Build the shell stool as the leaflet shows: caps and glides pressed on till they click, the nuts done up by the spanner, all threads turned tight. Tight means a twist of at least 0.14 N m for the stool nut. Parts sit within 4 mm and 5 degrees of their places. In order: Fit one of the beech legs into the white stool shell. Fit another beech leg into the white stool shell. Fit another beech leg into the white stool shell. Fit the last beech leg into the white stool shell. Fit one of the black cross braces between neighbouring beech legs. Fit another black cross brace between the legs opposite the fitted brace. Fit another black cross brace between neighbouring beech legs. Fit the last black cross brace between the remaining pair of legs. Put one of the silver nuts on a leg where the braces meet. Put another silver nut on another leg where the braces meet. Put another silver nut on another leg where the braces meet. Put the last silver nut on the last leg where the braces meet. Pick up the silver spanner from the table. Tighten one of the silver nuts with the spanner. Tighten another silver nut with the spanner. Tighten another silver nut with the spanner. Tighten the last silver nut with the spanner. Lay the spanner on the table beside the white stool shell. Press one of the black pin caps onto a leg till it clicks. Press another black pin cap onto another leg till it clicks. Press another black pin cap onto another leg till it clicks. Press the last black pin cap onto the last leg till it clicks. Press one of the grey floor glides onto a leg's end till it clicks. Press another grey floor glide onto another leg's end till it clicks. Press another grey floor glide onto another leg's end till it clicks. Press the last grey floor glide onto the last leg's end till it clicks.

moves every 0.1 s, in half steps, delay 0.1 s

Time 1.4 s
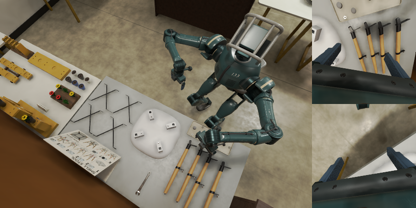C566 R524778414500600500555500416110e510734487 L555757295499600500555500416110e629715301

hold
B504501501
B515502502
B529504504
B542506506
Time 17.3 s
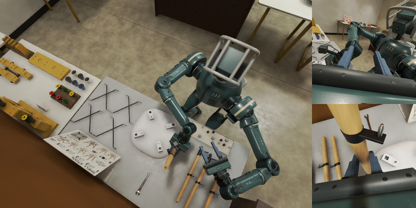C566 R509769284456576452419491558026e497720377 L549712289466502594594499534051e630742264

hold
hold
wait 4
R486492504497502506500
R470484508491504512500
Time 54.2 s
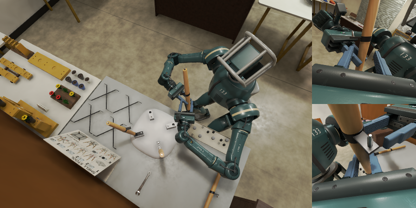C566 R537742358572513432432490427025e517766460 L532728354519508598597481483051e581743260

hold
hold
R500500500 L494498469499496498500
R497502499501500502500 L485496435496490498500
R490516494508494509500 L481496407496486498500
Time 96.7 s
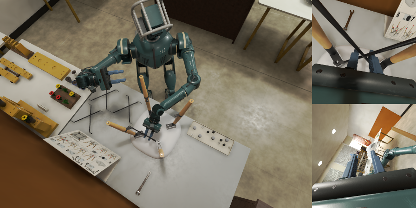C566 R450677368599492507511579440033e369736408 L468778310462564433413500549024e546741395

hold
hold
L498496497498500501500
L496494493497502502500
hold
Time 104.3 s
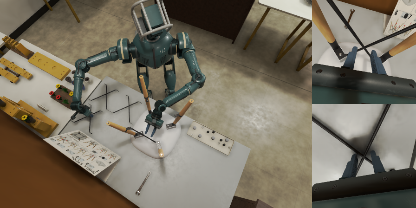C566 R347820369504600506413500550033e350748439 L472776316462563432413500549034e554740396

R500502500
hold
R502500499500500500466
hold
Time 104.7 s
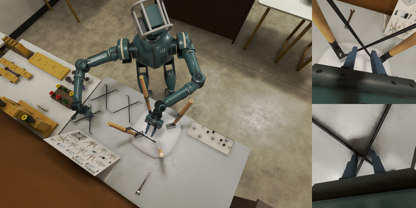C566 R347821369504600506413500550032e350748439 L472776316462563432413500549034e554740396

hold
hold
hold
hold
R500472500 L502478520501502509500
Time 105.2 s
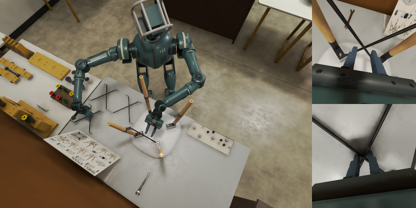C566 R347821369504600506413500550021e350748439 L472776316462563432413500549034e554740396

R503444498 L505454541504506519500
R520432491499498494500 L512432560505510525500
R540436482495494484500 L512420574506512531500
R570438469491488473500 L514412580507512535500e577490534
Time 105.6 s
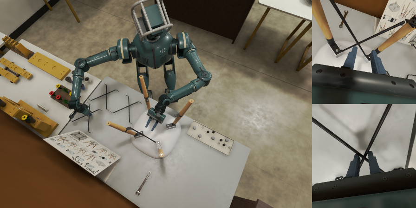C566 R351808367509599504413506548021e350746439 L474762328447557437418483555034e567738400

R592438459488484463500 L517408582505512536500e572490537
R598440458487484461500 L517412578504512535500e570494541
R592442463485486462500 L515420574504512530500
R576450475487488469500 L513434562503510526500
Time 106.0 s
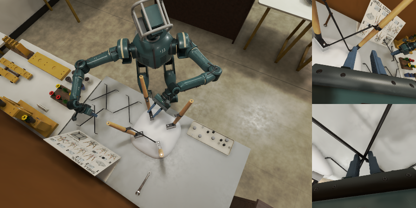C566 R372794358536593497413535536021e351746435 L478743346429542444430462561034e582736409

R555462483491490475500 L510450545502508520500
R531478489495494487500 L505474525502504511500
hold
hold
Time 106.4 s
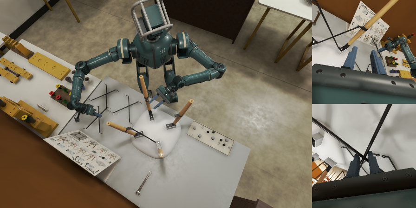C566 R379789356547588495416546530021e352747433 L479736352423536447436455562034e586737412

L500500500
L500500500
hold
hold
R498502501
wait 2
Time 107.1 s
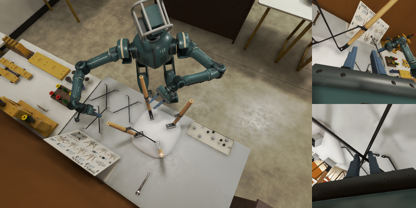C566 R379790356546588495416546530021e352747433 L479736352423536447436455562034e586737412

R500498500
hold
B498502502
B491507509
B482514519
B473521528
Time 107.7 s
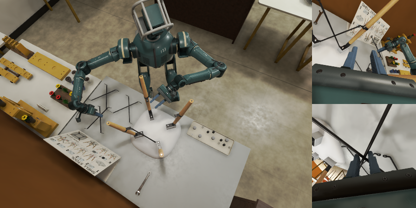C566 R385790357547588497416546528021e356747434 L485737356425536445434455561034e591737419

B465526534
B460529539
B459530541
B460530540
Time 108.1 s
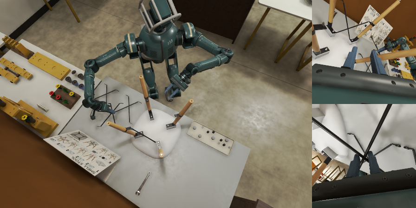C566 R410789365547588502413546518021e373747438 L510736376432536437428455553034e608737450

B464528537
B469523532
B477517524
B486511515
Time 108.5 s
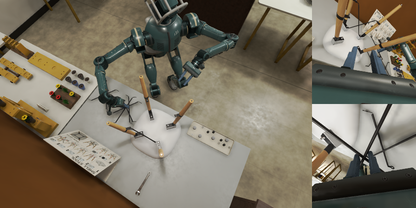C566 R431789374546589506411545509021e386747442 L529736394438536430423455545034e619737478

hold
hold
hold
hold
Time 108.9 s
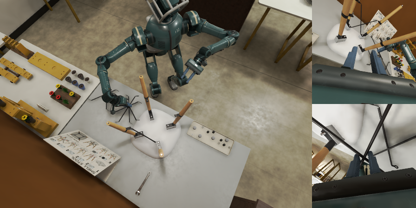C566 R433790374546588507411546508021e388747442 L531737395439536430422455545034e620737480

hold
hold
R501494502501500497500
R511472512506502487500
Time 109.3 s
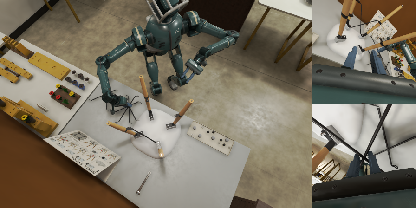C566 R433789374547588507412546508021e388747443 L531736396439536430422455545034e620737480

R524442521513506474500
R531412530517508461500
R537390536520510451500
R535376537525510447500
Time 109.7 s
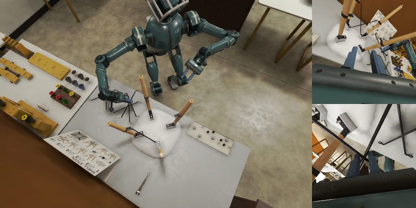C566 R440771381569571513428567520021e386745445 L531736396439536430422455545034e620737480

R532370535526508446500
R526370533526506446500
R526368533527506447500
R525368532529506446500
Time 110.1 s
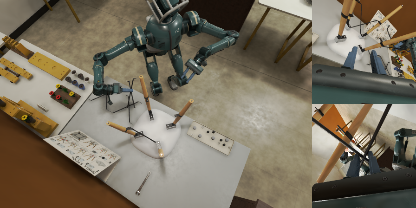C566 R446743388592534519461583539021e383744449 L531736396439536430422455545034e620737480

R526368533529504446500
R527370535533500449500
R529370539535498448500
R534374538539496448500
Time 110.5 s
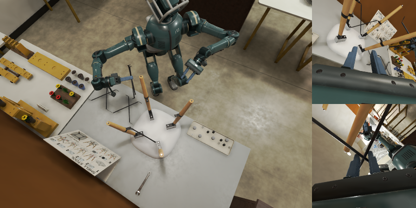C566 R453714396597491521495580560021e381742453 L531736396439536430422455545034e620737480

R536380539541492447500
R542388536542490448500
R544398532541488451500
R550410527541484451500
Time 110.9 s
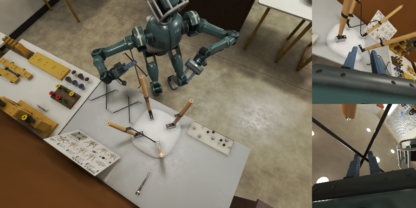C566 R462689404584449518516554582021e380742455 L531736396439536430422455545034e620737480

R555422519541482451500e518506467 Le498500501
R559438510542478453500
R561450502543476455500
R560468488543476455500
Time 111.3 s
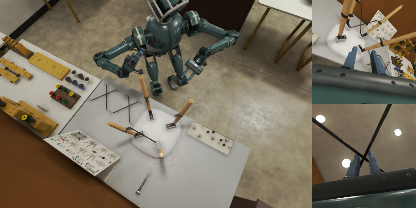C566 R475675406558419507515519597021e387746444 L531736396439536430422455545034e620737480

R554480478541474456500
R546492467540472454500e589548421
R537502456539472455500
R524516442539474455500
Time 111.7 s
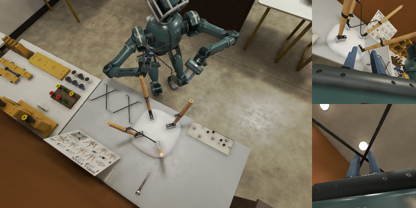C566 R486672400527404489495487599021e406756427 L531736396439536430422455544034e620737480

R513528430538472453500
R502540423535472452500
R493552419535474452500
R490564418534474451500e565542493
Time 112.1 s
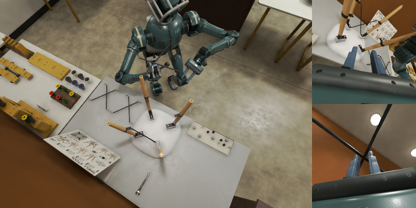C566 R486681383497406465466468589021e424767420 L531736396439536430422455545034e620737480

R488572419533474449500
R491582424533478449500
R496592429534480446500
R500600436533482444500e569542511
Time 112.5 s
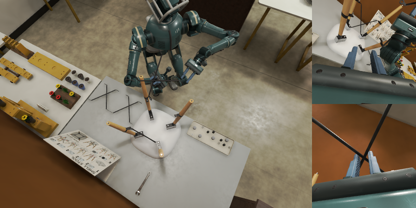C566 R484699366471425440438467571021e439777421 L531736396439536430422455545034e620737480

R504608442531484445500e564538514
R508616449532486447500e562538520
R513622454530486448500e558538524
R515626462526488453500e549538529
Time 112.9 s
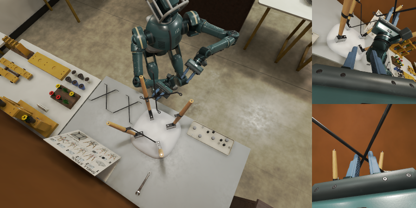C566 R486725354454458422420482557021e453786425 L531736396439536430422455545034e620737480

R515628470524492458500e537536532
R515628478520494466500e525534532
R512626481516494472500e513536531
R509620488512496481500e505534532
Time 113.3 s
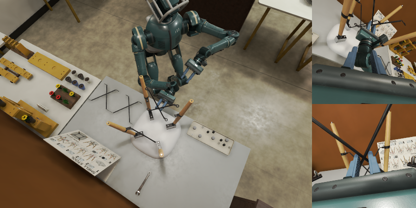C566 R489753349451484415414497550021e459794432 L531737396439536430422455545034e620737480

R506610494507498489500e498530529
R503590498e495524524
R502566499e494518517
R500534500
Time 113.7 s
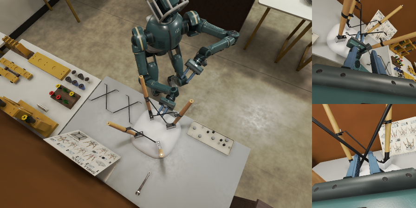C566 R490773348451489414413500550021e458799437 L531736396439536430422455545034e620737480

hold
R500498500
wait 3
R500496500
hold
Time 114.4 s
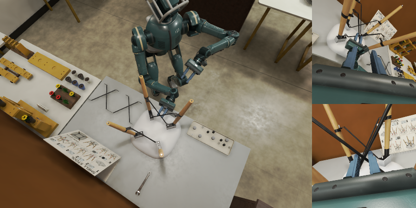C566 R490775348451489414413499550021e458800438 L531736396439536430422455545034e620737480

hold
hold
R498502501499498498500
R498504501
hold
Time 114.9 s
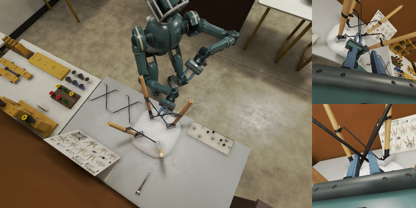C566 R490775348451489413413500549021e458800438 L531736396439536430422455545034e620737480

hold
hold
R498500501
hold
R500504500
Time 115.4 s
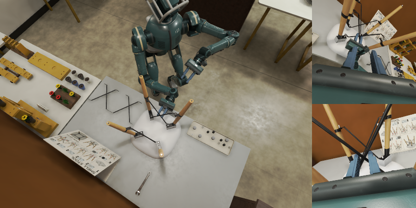C566 R489775348451489413413500549021e457800438 L531736396439536430422455545034e620737480

R500510500
R500512500498500501500
R500510500
R500510500
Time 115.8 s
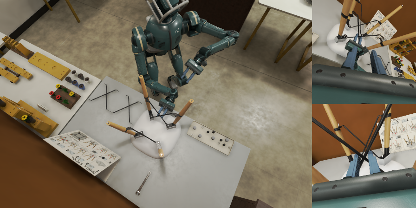C566 R489777348451488413413500549021e457801439 L531736396439536430422455545034e620737480

R500512500
R500512500
R500510500
R500510500
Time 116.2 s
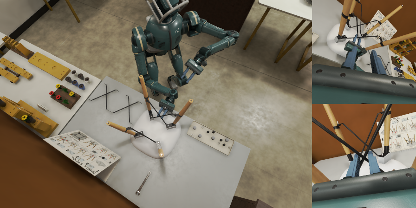C566 R489780348451488413413500549021e457801439 L531736396439536430422455545034e620737480

R500510500
hold
R500500500
hold
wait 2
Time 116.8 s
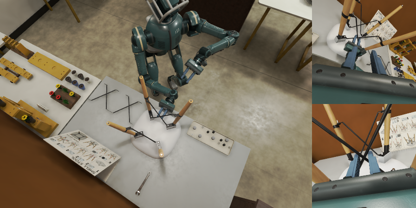C566 R489780348451488413413500549021e457801440 L531736396439536430422455545034e620737480

hold
hold
R500500500500500500513
hold
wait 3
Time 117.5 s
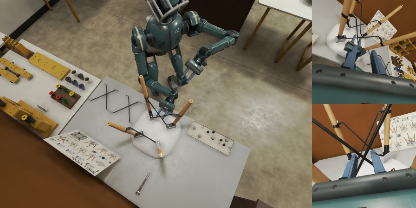C566 R489780348451488413413500549034e457801440 L531736396439536430422455545034e620737480

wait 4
R500502500
hold
hold
hold
R515502526
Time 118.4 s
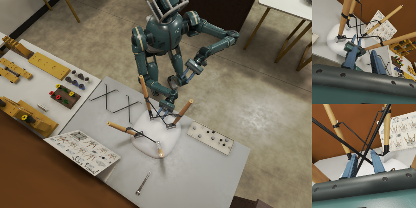C566 R489781348451488413413500549034e457801440 L531736396439536430422455545034e620737480

R526502550
R519486561492506509500
R504464563480512518500
R486444561470518531500e479500496
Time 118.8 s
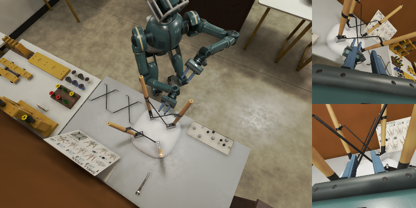C566 R493777360449479417415498552034e458804444 L531736396439536430422455545034e620737480

R473426557462524538500e465492483
R469422555458526543500e459488480
R472424555456526544500e454486480
R476432558456526544500e450484481
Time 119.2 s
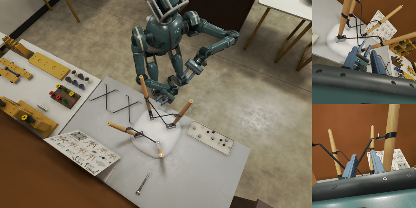C566 R487761373448440439428492569034e449802440 L531736396439536430422455545034e620737480

R478438559458526543500e445480481
R483446558458526543500
R486454561455524542500
R491466561455524542500
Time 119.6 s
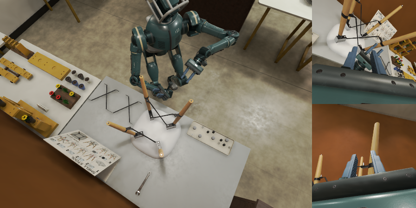C566 R483749386465411472445496583034e437798437 L531736396439536430422455545034e620737480

R494474559458522543500
R496484558456522544500
R498494557453520543500
R499506554456518544500e436458493
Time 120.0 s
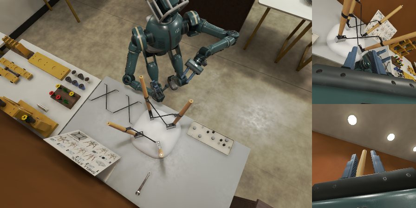C566 R483745399495400508459509591034e423791435 L531736396439536430422455545034e620737480

R497514550456516544500
R494522545456514544500
R492530539455514546500
R490538531455514546500
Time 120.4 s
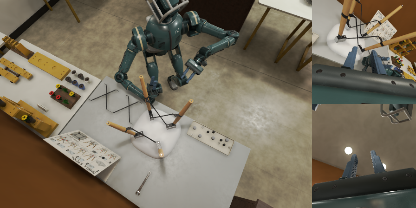C566 R481750409530413538463526589034e409781436 L531736396439536430422455545034e620737480

R487544526455512546500
R483550519456510548500
R478554510459508549500
R475558501460506551500
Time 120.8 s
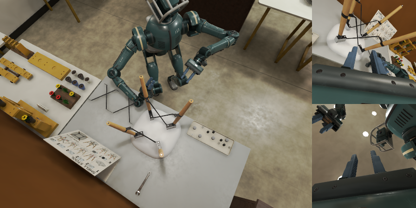C566 R478761414561446558457540581034e399771438 L531736396439536430422455545034e620737480

R470560492460504551500
R464564486460504551500
R460566479461504552500
R455566473461504552500
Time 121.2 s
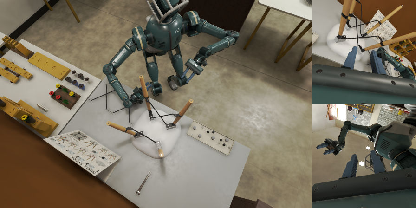C566 R470775411575492565443543570034e394763439 L531736396439536430422455545034e620737480

R450566469461502552500
R442564464462500554500
R437562462464500553500
R430560462464502553500
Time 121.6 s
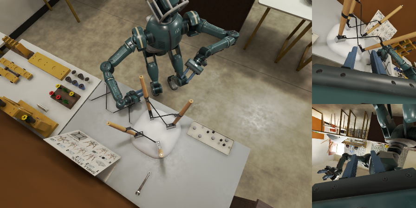C566 R457789403569540560428536559034e392757439 L531736396439536430422455545034e620737480

R424558460463502556500
R421554458463500556500
R417550456465498555500
R415544457467498551500e493480504
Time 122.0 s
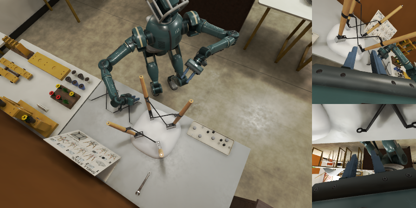C566 R440801394544579543416518552034e390753440 L531736396439536430422455545034e620737480

R419536459468498548500
R432526465473498541500
R448520474480500530500
R471512486489500518500
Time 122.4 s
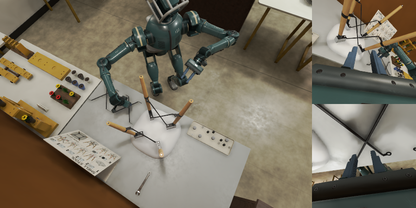C566 R425808386517595526413502549034e389750442 L531736396439536430422455545034e620737480

R491504496
hold
hold
R504514502
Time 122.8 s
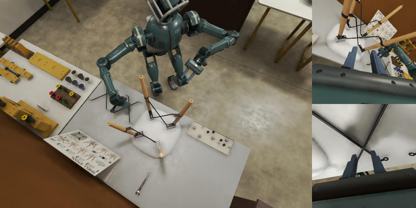C566 R423808386514596525413500549034e389750442 L531736396439536430422455545034e620737480

R506532506
R508546509500502500500
R508550509
R505540509
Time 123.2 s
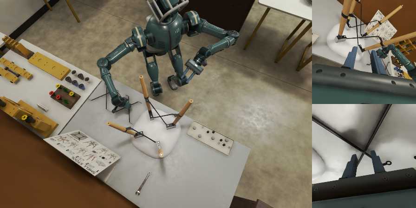C566 R425817388514596525413500550034e389752442 L531736396439536430422455545034e620737480

R504526507
R502512503498500501500
hold
hold
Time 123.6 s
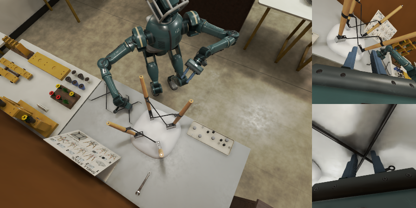C566 R425820388514596524413500550034e388753443 L531736396439536430422455545034e620737480

hold
R500502500500500500466
hold
hold
hold
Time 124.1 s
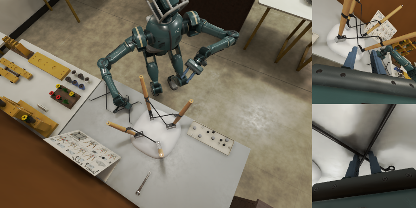C566 R425820388513596524413500550022e388753443 L531736396439536430422455545034e620737480

hold
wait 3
R501474502
R502446499499498498500
R504432484488492495500
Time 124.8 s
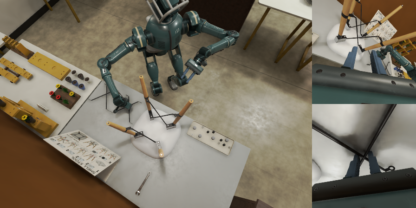C566 R425817389514596524413500550021e388751443 L531736396439536430422455545034e620737480

R507434468478484490500
R511442455466476485500
R515452445455468482500
R517456442450466481500
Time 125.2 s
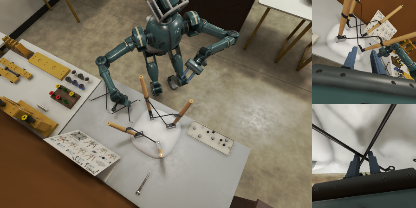C566 R427803381520598506408517535021e385748446 L531736396439536430422455545034e620737480

R520454442448466482500
R521448444449466483500
R520442447448468486500
R523442448448468486500
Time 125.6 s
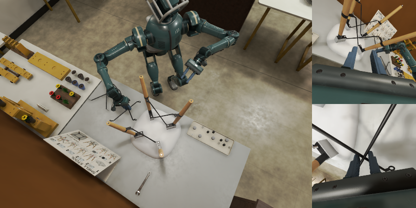C566 R432793368535591476407536499021e383746450 L531736396439536430422455545034e620737480

R524440449448468486500
R524440454446468487500
R526436457445470488500
R525430463445472488500
